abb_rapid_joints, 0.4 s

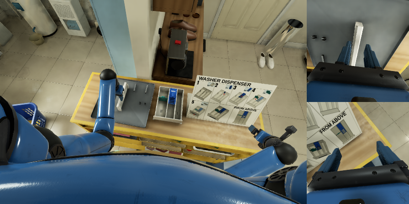R joints 55 -13 121 18 -74 153, 358 -498 190, 56 -28 -78, -46 -89 -2, 94. L joints 11 10 90 0 -99 -14, 491 296 106, 1 0 -100, 4 100 0, 36. Torso joints 845. Base. Head 9 63. Camera 92 9 907, 45 7 -89, 15 -99 0
T_ROB_R: MoveAbsJ [55.3,-12.9,120.7,18.4,-73.6,152.8], vmax, fine, tool0;
T_ROB_R: g_MoveTo 94.0;
T_ROB_L: MoveAbsJ [11.1,9.8,89.5,0.1,-99.0,-13.5], vmax, fine, tool0;
T_ROB_L: g_MoveTo 35.7;
Set_torso [845.0];
Set_base [0.0,0.0,0.0];
Set_head [8.8,63.0];

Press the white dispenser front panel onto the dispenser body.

T_ROB_R: MoveAbsJ [55.2,-12.9,120.6,18.4,-73.6,152.8], vmax, fine, tool0;
T_ROB_L: MoveAbsJ [10.1,14.7,79.6,0.0,-94.5,-12.0], vmax, fine, tool0;
Set_head [8.7,63.0];
